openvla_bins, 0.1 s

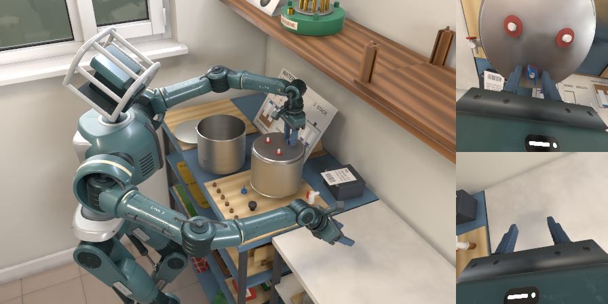R 358 253 1309, 73 40 55, 27 57 -78, 60. L 233 -48 1598, -1 80 60, -36 -56 75, 40. Base. Camera 1108, 0 -81 -59

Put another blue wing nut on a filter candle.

128 128 128 128 128 128 140 127 128 120 128 118 121 93 128 128 128
